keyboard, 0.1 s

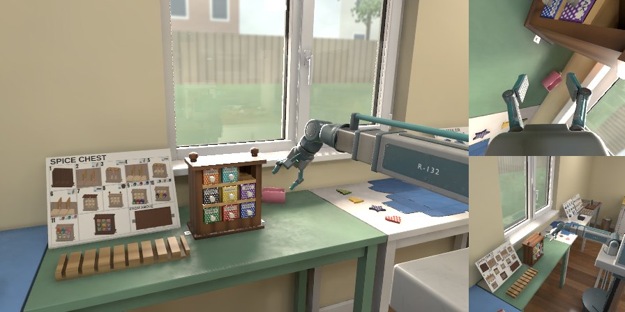R 175 338 1091, -39 81 44, -70 -57 42, 70. Base. Camera 1318, 0 23 97, 100 0 0

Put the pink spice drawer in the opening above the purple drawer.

> d7 f6 w22 k5 e5 j3 z4
